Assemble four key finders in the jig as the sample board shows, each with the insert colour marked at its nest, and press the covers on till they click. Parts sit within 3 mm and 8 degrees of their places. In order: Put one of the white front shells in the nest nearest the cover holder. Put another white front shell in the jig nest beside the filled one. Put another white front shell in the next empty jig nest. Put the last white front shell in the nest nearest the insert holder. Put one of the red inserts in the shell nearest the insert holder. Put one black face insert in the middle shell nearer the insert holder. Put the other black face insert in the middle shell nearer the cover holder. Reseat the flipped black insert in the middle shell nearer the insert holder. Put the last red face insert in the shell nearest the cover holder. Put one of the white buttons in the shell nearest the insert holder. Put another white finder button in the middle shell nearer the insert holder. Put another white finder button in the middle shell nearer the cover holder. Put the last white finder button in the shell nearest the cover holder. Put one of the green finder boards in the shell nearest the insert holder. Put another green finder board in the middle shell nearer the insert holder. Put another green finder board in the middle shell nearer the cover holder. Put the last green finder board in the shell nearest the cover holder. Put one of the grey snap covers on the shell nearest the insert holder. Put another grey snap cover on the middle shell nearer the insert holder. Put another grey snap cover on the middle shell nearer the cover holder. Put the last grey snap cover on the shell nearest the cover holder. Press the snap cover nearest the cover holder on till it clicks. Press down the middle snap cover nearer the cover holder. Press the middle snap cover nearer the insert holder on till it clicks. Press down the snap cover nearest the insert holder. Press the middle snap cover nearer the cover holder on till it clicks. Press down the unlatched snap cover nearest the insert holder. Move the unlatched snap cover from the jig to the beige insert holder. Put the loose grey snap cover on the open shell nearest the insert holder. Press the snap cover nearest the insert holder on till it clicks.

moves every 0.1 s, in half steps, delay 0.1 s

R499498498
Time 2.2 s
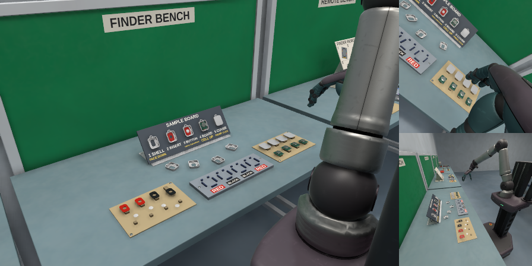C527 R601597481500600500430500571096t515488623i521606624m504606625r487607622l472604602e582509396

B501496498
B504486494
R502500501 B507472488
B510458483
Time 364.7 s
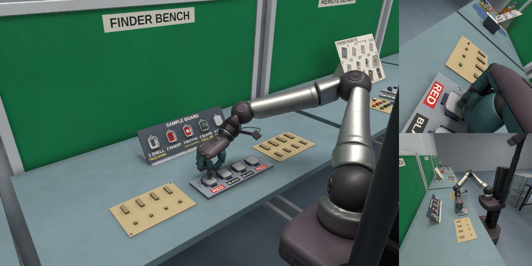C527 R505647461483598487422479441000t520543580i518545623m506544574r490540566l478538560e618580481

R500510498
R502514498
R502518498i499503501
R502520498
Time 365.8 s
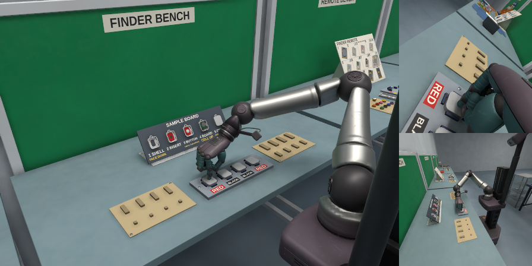C527 R505648461482598487422478442000t520543581i518545623m506544574r490540566l478538560e618580481

R501512496
R501498496
R510476502503500494500i498509502
R525446510505500493500i498509502
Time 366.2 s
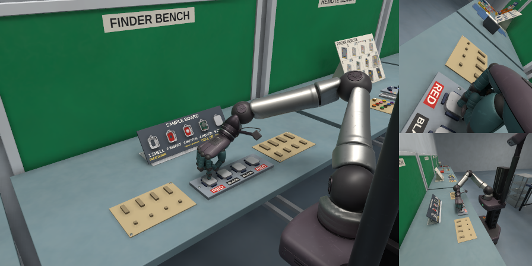C527 R505647461483598487422479442000t521544580i517548625m506544574r490540566l478538560e618580481

R551422526508500489500i500502500
R579414541510500489500i500498499
R601422554510500487500i500498499
R614430560510500487500
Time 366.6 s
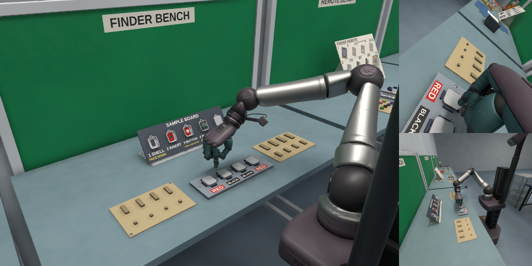C527 R513637466488599491421485441000t521544580i517547624m506544574r490540566l478538560e622573475

R616440563510500487500i500502501
R612448560508500487500i500502501
R597460552508500487500
R577470540508500487500
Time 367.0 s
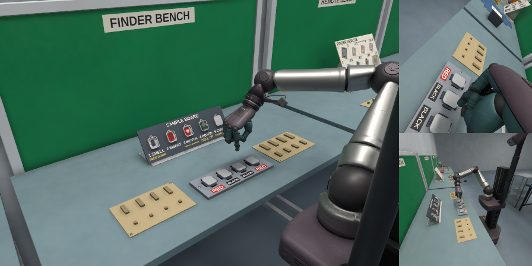C527 R531628475494600497420493441000t521544580i518547624m506544574r490540566l478538560e634569465

R551482526506500489500
R528490515
hold
hold
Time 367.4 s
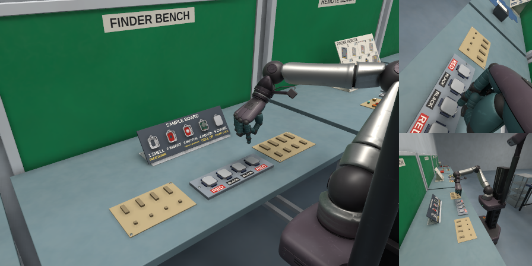C527 R539625480500600499420499440000t521544580i518548624m506544574r490540566l478538560e638567461

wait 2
Ri500501500
Rt500501508i499509503m500500504r500500501
Rt498492529i499528505m499502521r499499513l500499505
Rt496468543i498542504m498522542r498507537l500501526
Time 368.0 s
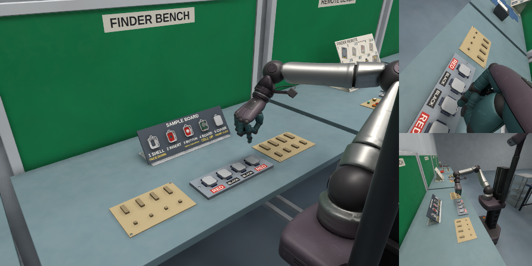C527 R539624480500600499420500441000t520544582i518548624m506544575r490540566l478538560e638567460

Rt495449534i503544499m498555544r497544553l497525546
Rt497454515i503533495m499553528r498561542l493555540
Rt499471500i504521496m500536509r499552518l494563515
Rm500518500r501528501l498539498
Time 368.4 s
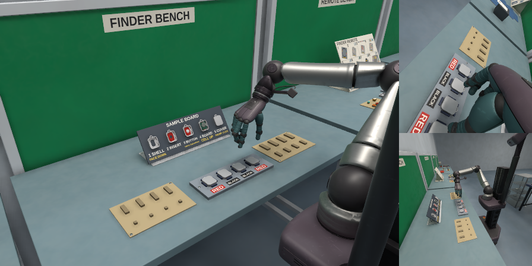C527 R539625480500600499420500441077t515499626i519594627m504588625r487575622l474561607e638567460

Rr500513498l500517493
Rl500506497
Rr500504499
Rl500504498
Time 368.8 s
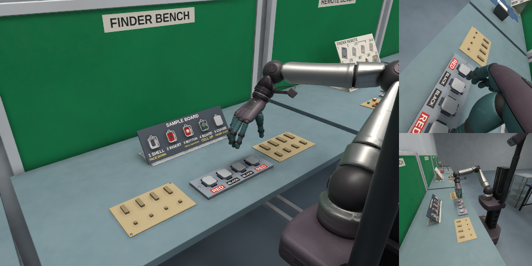C527 R539624480500600499420500441096t516488623i521605624m504606625r487605622l472600604e638567460

hold
hold
hold
hold
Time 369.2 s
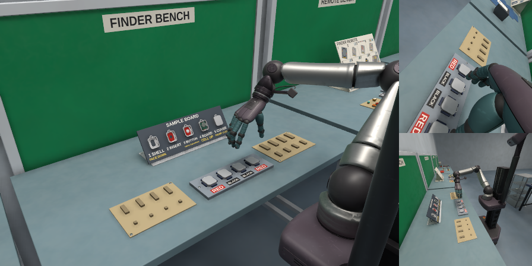C527 R539624480500600499420500441096t516488623i521606624m504606625r487607622l472604602e638567460

hold
hold
hold
hold
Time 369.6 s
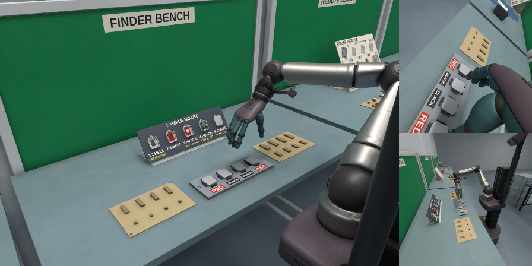C527 R539625480500600499420500441096t516488623i521606624m504606625r487607622l472604602e638567460

done
